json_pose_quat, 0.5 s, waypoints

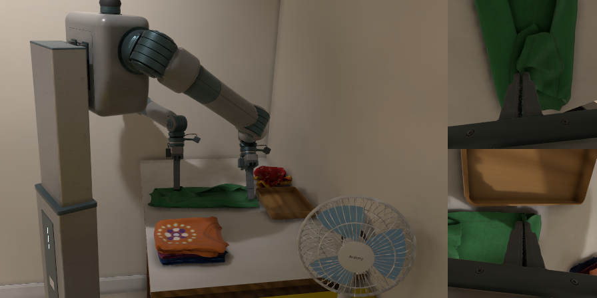R 576 -140 809, -24 -44 -87, -42 -76 50, 2. L 360 80 822, -12 -23 -97, -46 -85 26, 3. Base. Camera -527 -1308 1539, 60 74 -32, 79 -62 5
{"right": {"position": [0.576, -0.140, 0.809], "rotation": [0.250, 0.936, -0.241, -0.062], "gripper": 0.002}, "left": {"position": [0.360, 0.080, 0.822], "rotation": [0.126, 0.961, -0.246, -0.029], "gripper": 0.003}, "base": [0.000, 0.000, 0.000]}

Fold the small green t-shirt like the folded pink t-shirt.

{"right": {"position": [0.584, -0.125, 0.807]}, "left": {"position": [0.363, 0.076, 0.820], "rotation": [0.137, 0.959, -0.245, -0.034], "gripper": 0.000}}
